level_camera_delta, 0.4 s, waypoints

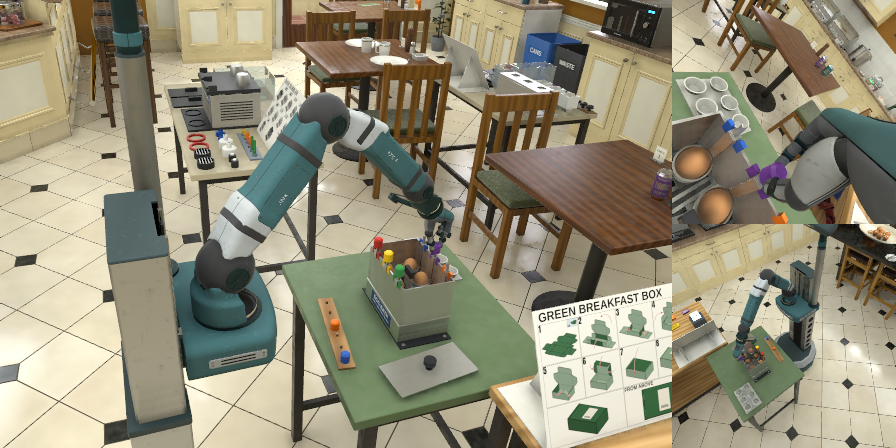R 308 820 1307, 4 100 -4, 77 0 64, 8, tips 15 30 124, 15 61 125, 7 45 63. Base. Camera 1033, 2 51 86, 100 -5 0

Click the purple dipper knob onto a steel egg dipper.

R499512500500500500492t505539481i508463479m500500500 B500500500
